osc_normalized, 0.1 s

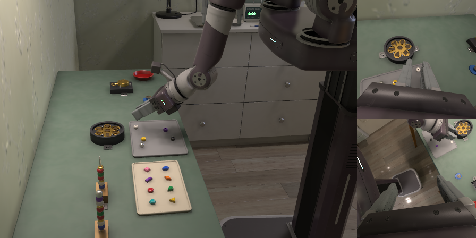R 280 -46 290, 6 43 -90, 98 -21 -4, 94. L 526 126 67, 75 -27 -61, -34 -94 0, 23. Base. Camera 504 1166 582, -8 -89 -46, -100 7 3

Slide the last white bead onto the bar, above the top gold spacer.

[0.000, 0.000, 0.000, 0.000, 0.000, 0.000, -1.00, 0.007, -0.014, -0.027, -0.002, -0.001, -0.007, 0.50, 0.000, 0.000, 0.000]
